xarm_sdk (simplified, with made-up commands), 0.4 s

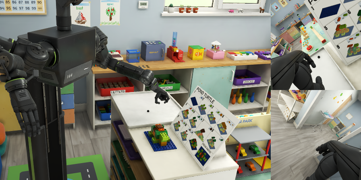R 277 -441 420, -1 0 -100, 92 -39 0, 81, tips 13 -10 103, 18 89 104, 3 90 105, -11 90 102, -24 88 86. L 343 517 117, 10 -9 -99, -65 -76 0, 15, tips 14 -20 91, 14 -59 92, 5 -36 62, -8 -33 56, -18 -33 50. Base. Camera 926 -1015 910, -41 82 -40, 88 47 5
right.set_servo_cartesian([276.7, -440.8, 420.5, -179.7, 0.1, 67.1])
right.set_gripper_position(850)
right.move_thumb(12.6, -10.4, 103.3)
right.move_index(17.7, 89.0, 104.3)
right.move_middle(3.3, 89.6, 105.3)
right.move_ring(-10.5, 89.9, 102.2)
right.move_little(-23.6, 87.9, 85.7)
left.set_servo_cartesian([343.3, 516.6, 117.5, 179.9, -7.6, -40.7])
left.set_gripper_position(156)
left.move_thumb(14.1, -20.1, 90.7)
left.move_index(14.4, -58.9, 91.9)
left.move_middle(5.5, -36.0, 61.9)
left.move_ring(-8.4, -33.4, 55.7)
left.move_little(-17.8, -33.1, 50.2)
base.move(0.0, 0.0, 0.0)

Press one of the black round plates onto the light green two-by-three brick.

right.set_servo_cartesian([276.5, -440.8, 420.5, -179.8, 0.1, 67.1])
right.move_thumb(12.5, -10.3, 103.3)
left.set_servo_cartesian([255.0, 573.9, 103.2, 180.1, -2.8, -37.3])
left.set_gripper_position(158)
left.move_thumb(14.1, -20.8, 90.7)
left.move_index(14.4, -58.9, 91.8)
left.move_middle(5.5, -36.2, 61.3)
left.move_ring(-8.8, -34.3, 55.2)
left.move_little(-17.6, -33.1, 50.2)
